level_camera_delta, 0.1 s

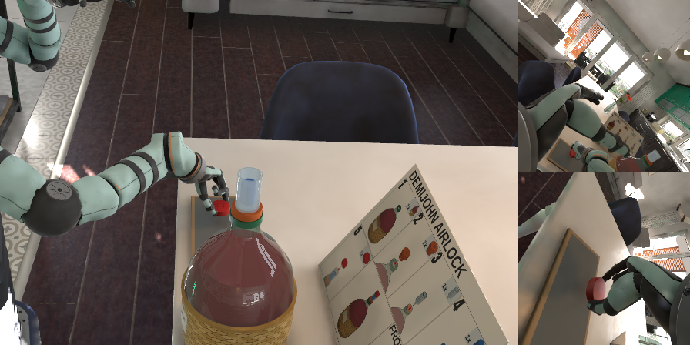R -15 826 1065, 39 90 -21, 47 0 88, 24, tips 12 14 104, 13 65 105, 5 37 56. L -259 434 1181, 56 -2 -83, -82 -5 -56, 81, tips 13 10 103, 18 -89 104, 3 -89 105. Base. Camera 884, 5 57 82, 100 -9 0

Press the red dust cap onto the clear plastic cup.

R500501500500500500486t501512498i501489498m500500498 L500500500500500500500 B500500500
